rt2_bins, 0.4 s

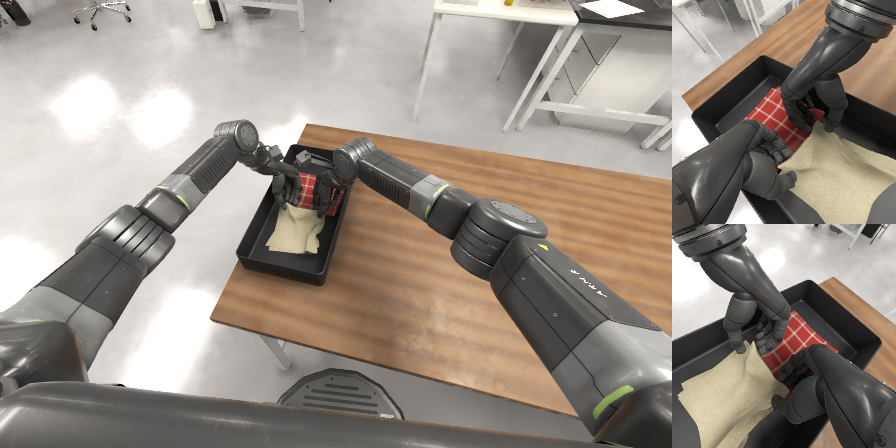R 538 102 41, -38 21 -90, 90 32 -30, 20, tips 15 29 124, 21 64 125, 4 64 125, -12 64 121, -28 67 110. L 552 184 43, -41 -10 -90, -79 54 30, 21, tips 15 -29 124, 21 -64 125, 4 -64 125, -12 -65 122, -28 -67 110. Base. Head 6 54. Camera 68 9 649, 58 6 -82, 10 -100 0

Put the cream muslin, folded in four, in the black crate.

0 137 127 144 126 118 127 201 128 128 128 128 128 128 128 128 128 128 128 128 128 128 128 137 127 144 126 119 128 200 128 128 128 128 128 128 128 128 128 128 128 128 128 128 128 128 128 128 128 128
